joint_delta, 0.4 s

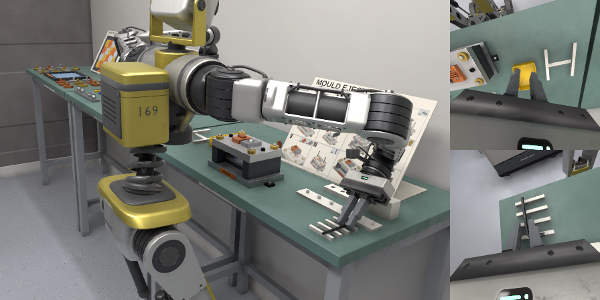R joints 89 54 -117 91 -72 105 -146, 308 -342 24, -71 -14 -69, -7 99 -12, 16. L joints 124 81 -108 133 -76 97 -150, 298 300 177, 0 -1 -100, 38 93 0, 21. Torso joints 419. Base. Camera -422 -959 488, 51 80 -32, 85 -52 4

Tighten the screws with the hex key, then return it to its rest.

R551500525500531565511526 L490504491505485488499500 T509 B500500500
